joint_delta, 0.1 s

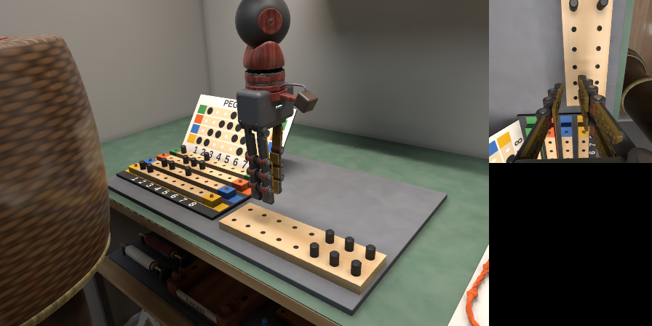R joints 49 28 48 94 1 9 -125, 324 -334 85, 0 0 -100, -96 26 0, 26. Torso joints 446. Camera -222 -580 386, 81 43 -39, 45 -89 -6

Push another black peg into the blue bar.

R556525480465474529470500
